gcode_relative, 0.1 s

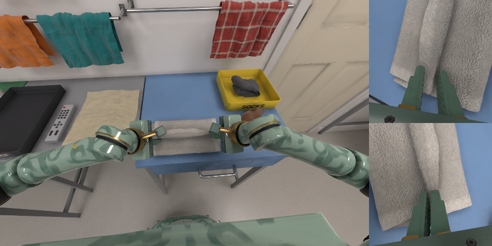R 424 -133 836, 50 35 -80, 85 -1 53, 4. L 428 69 835, 50 -35 -80, -85 0 -53, 18. Base. Head -5 55. Camera 172 -6 1282, 57 -5 -82, -9 -100 0

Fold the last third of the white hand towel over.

T1 G91 G1 X-2.8 Y0.6 Z1.6 A0.2 B2.4 C0.0 S25.6
T2 G91 G1 X-3.8 Y-0.3 Z1.5 A-0.3 B2.5 C0.1 S26.1
